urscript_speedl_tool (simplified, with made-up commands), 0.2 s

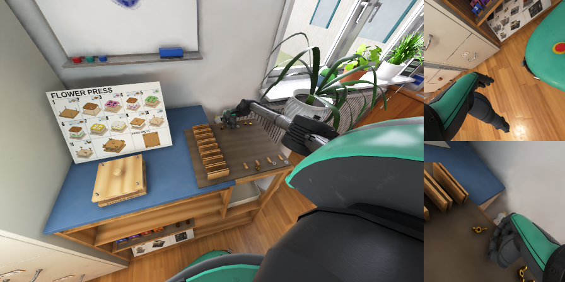R 115 565 674, 1 100 0, -53 1 85, 5, tips 18 32 106, 18 59 108, 6 44 73, -10 40 65, -21 40 59. L -328 913 -265, 2 92 -39, 52 -34 -78, 96, tips 15 12 123, 21 -106 124, 4 -106 125, -13 -107 122, -28 -104 102. Base. Head -33 43. Camera 1369, 2 71 70, 100 -3 0

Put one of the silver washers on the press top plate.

right: speedl(in_tool([0.000, 0.000, -0.023, 0.00, 0.00, 0.00]), a=5)
right: rq_move(255)
right: set_thumb([0.000, 0.008, -0.005])
right: set_index([0.000, 0.000, 0.000])
right: set_middle([0.000, 0.000, -0.009])
right: set_ring([0.000, 0.000, -0.005])
right: set_little([0.000, 0.000, -0.005])
left: speedl(in_tool([0.000, 0.000, 0.000, 0.00, 0.00, 0.00]), a=5)
left: rq_move(0)
left: set_thumb([0.000, 0.000, 0.000])
left: set_index([0.000, 0.000, 0.000])
left: set_middle([0.000, 0.000, 0.000])
left: set_ring([0.000, 0.000, 0.000])
left: set_little([0.000, 0.000, 0.000])
set_base([0.000, 0.000, 0.00])
set_head([0.00, 0.00])
